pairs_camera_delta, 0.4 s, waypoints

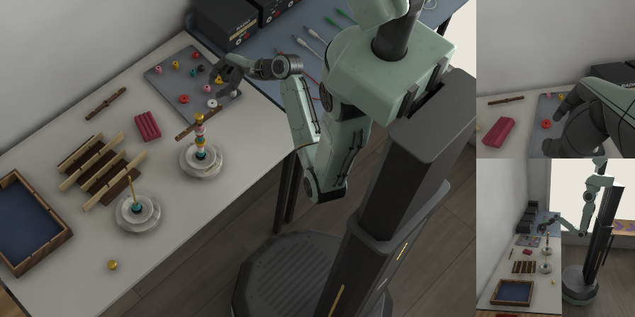R -66 -218 1972, -62 60 51, -38 -80 47, 21, tips 19 29 149, 20 84 150, 8 53 89, -13 49 79. Base. Camera 1726, 2 -52 -85

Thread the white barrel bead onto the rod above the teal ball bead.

position x=+79 y=-17 z=+131 rotation rx=-1.3 ry=+2.5 rz=+10.4 grip=-1 thumb thumb_x=+0 thumb_y=+0 thumb_z=+0 index index_x=+0 index_y=+0 index_z=+0 middle middle_x=+0 middle_y=+0 middle_z=+0 ring ring_x=+0 ring_y=+0 ring_z=-1 | base forward=+0 left=+0 turn_left=+0.0
